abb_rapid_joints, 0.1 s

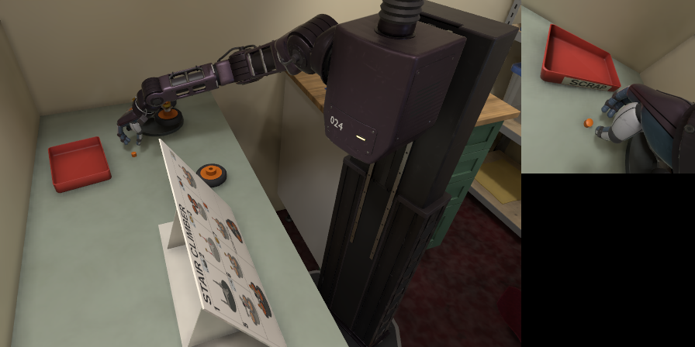R joints -17 59 16 75 39 -48 39, 351 -618 50, 0 0 -100, 64 -77 0, 24, tips 13 21 104, 20 58 106, 5 58 105, -8 33 52, -18 33 47. Torso joints 752. Base. Camera 629 372 746, -47 -60 -65, -80 61 2
MoveAbsJ [-16.7,58.8,16.2,74.5,39.1,-48.2,38.8], vmax, fine, tool0;
g_MoveTo 24.1;
Set_thumb [12.6,21.1,104.5];
Set_index [20.0,58.0,105.5];
Set_middle [4.7,57.6,105.4];
Set_ring [-8.0,33.5,51.8];
Set_little [-18.3,33.2,46.7];
Set_torso [752.4];
Set_base [0.0,0.0,0.0];

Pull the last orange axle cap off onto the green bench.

MoveAbsJ [-26.3,61.2,27.8,77.6,41.9,-52.9,41.1], vmax, fine, tool0;
g_MoveTo 23.0;
Set_thumb [12.5,21.6,104.5];
Set_index [20.0,57.7,105.5];
Set_middle [4.8,57.4,105.4];
Set_ring [-8.0,33.4,53.7];
Set_little [-18.2,33.1,46.9];
Set_base [0.1,0.0,0.0];
